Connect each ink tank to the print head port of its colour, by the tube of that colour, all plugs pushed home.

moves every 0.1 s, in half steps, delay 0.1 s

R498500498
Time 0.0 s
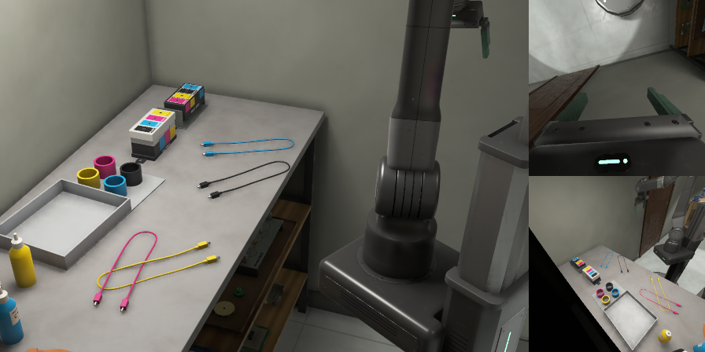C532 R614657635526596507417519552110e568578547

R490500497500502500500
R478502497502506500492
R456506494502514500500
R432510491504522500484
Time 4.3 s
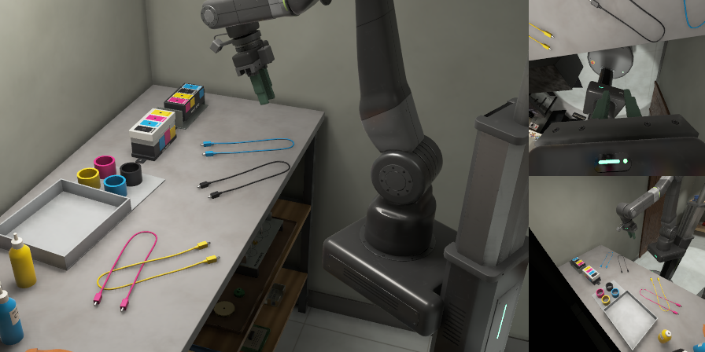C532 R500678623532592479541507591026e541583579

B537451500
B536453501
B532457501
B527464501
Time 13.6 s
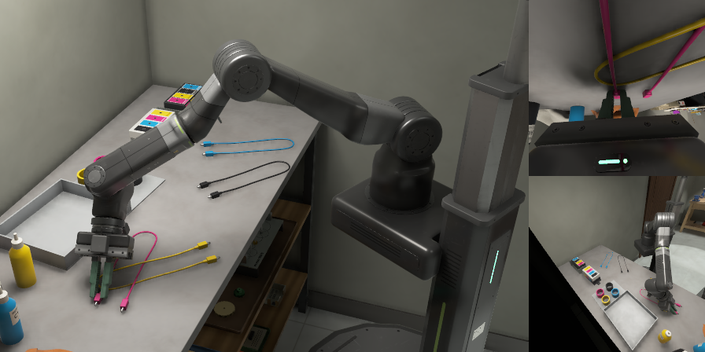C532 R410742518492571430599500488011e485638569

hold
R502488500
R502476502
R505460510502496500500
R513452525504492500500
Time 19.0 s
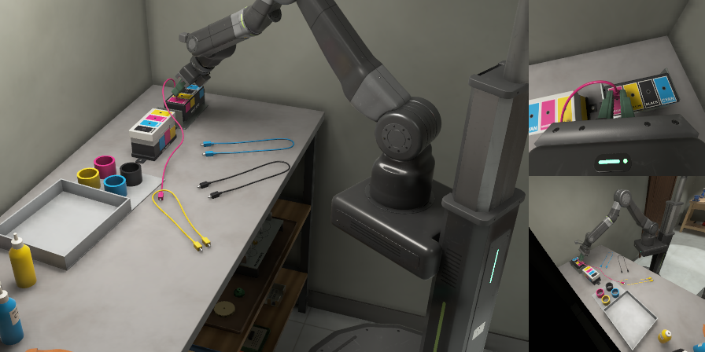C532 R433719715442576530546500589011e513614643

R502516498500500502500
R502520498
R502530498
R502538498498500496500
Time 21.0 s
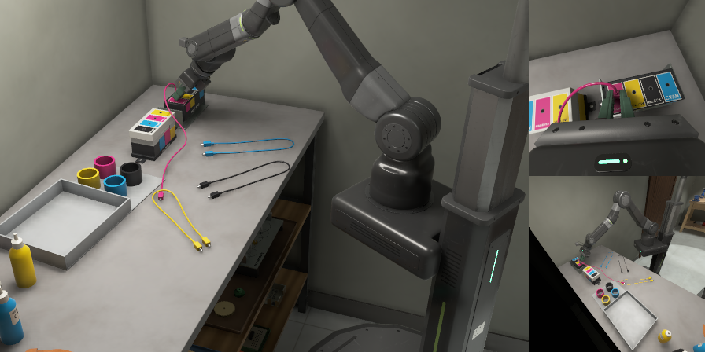C532 R433723714444577529547500589011e512615644

hold
R502498498
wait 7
R502498498500500500510
hold
hold
hold
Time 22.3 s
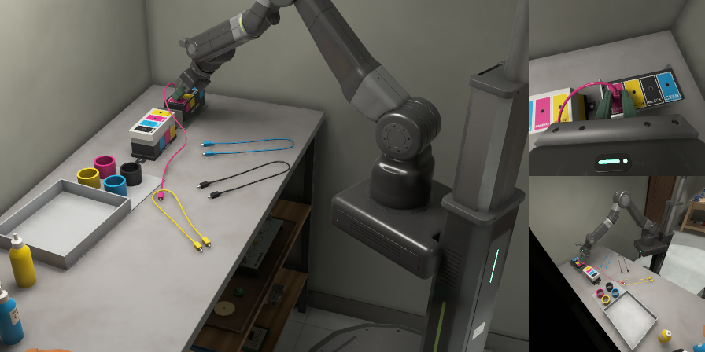C532 R433722714444577529547500588021e512615644

R502498500
R504490498500500502500
R510480497
R518468491
R525462485
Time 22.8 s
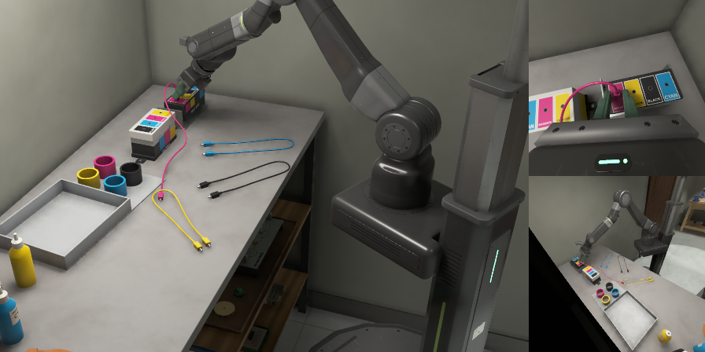C532 R434720714443577529547501588021e514612643

R530462469498502496500
R531468451495506490505
R526480425491510482500
R523494405485512475500
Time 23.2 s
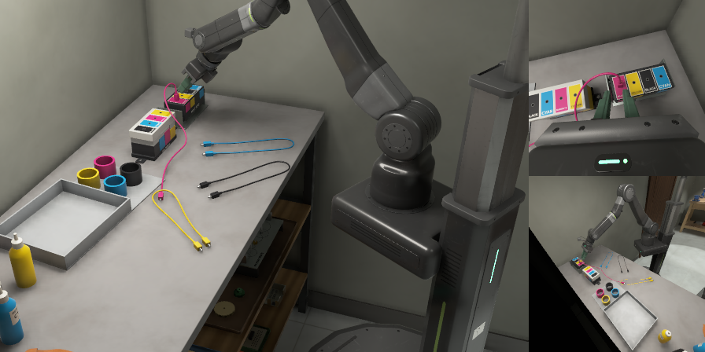C532 R440713706448581529549501587023e519604635

R522502389481514471500
R522508381480516469500
R520508377478516467500
R520508377476516467500
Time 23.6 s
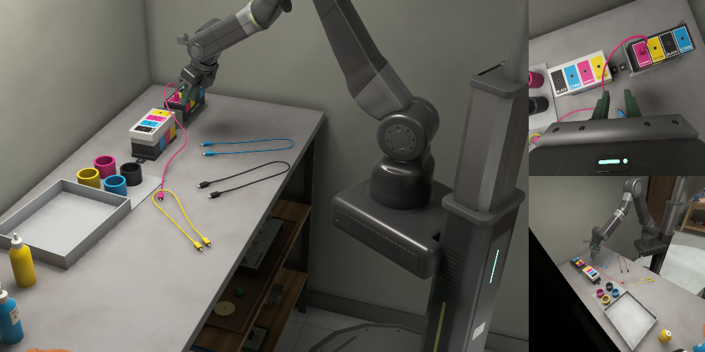C532 R444714681470593521559500581026e518600623

R518508375474516469500
R519508373471518471500
R519508373471518471500
R519508373471516473500
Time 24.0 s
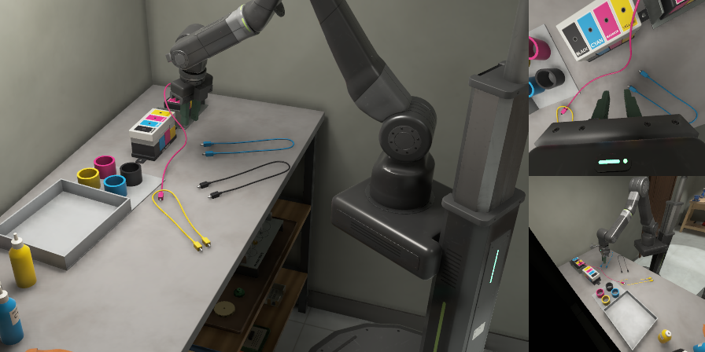C532 R448715654494600505569500572026e514600614

R519510371469516472500
R519512371467516472500
R517514373467516474500
R517514373467516476500
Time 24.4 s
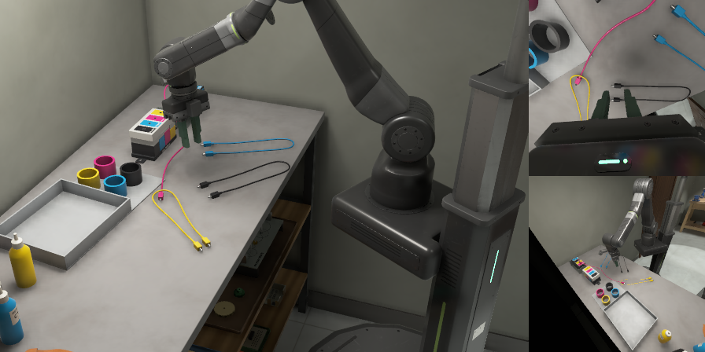C532 R452718626515597483577499564026e509603607

R515512371465518478500
R515512371465518478500
R512514374465516480500
R512516380465514482500
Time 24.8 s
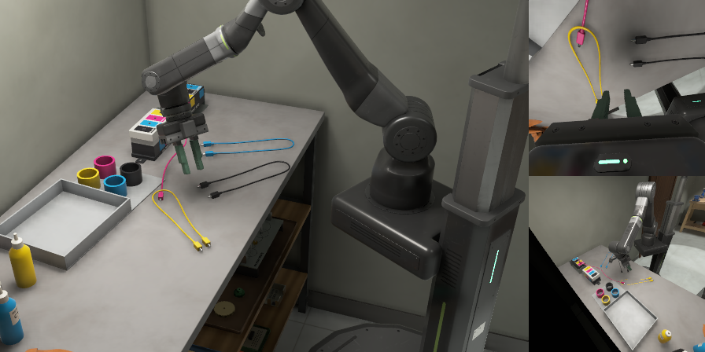C532 R455721599527587459585499553026e504607601

R511518398471512486500
R510524418478510491500
R511528444486508495500
R510528464492504498500
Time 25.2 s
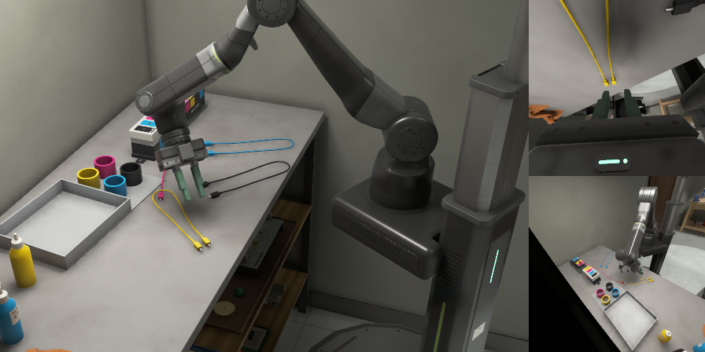C532 R457726579531575442589500546026e499612597

R507522482
R505514490
R504506496
hold
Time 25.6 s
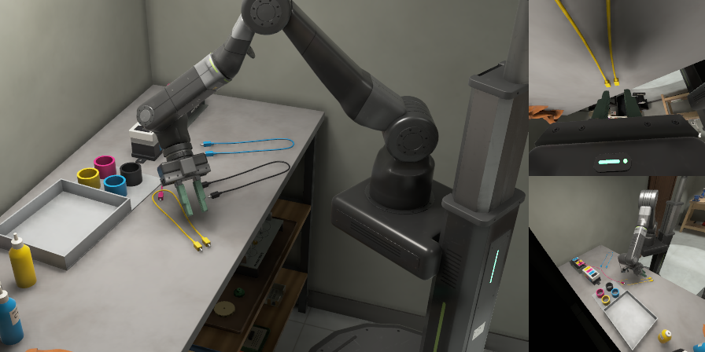C532 R458730575531574440589500546026e497614597

hold
hold
R504504496
R508510490500498500500
R513520483500496500500
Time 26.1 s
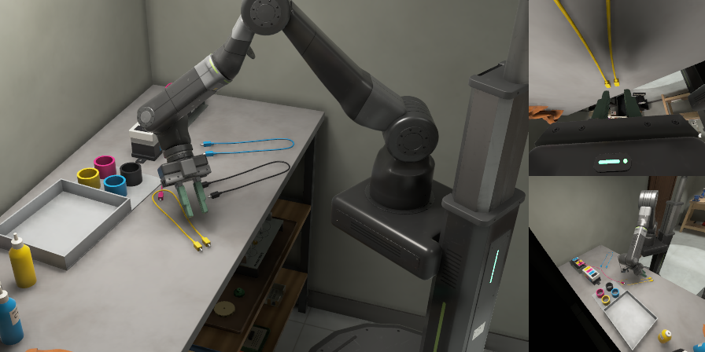C532 R458731574531574440589500546026e497614596

R517528477500494500500
R519534477500494500500
R519534479500496500500
R515526483
